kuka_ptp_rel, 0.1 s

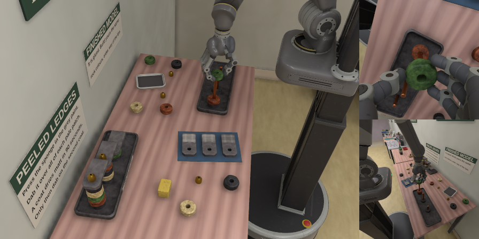R joints -25 16 -10 140 0 28 -27, 389 92 189, 0 0 -100, 87 48 0, 50, tips 0 -34 175, 30 27 177, 0 39 178, -30 27 177. Torso joints 912. Base. Camera 183 1253 1027, 22 -69 -69, -95 -32 2

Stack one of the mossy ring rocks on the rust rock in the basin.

PTP_REL {A1 0.07, A2 0.08, A3 0.05, A4 0.10, A5 0.12, A6 -0.23, A7 -0.02}
GRIP(34.7)
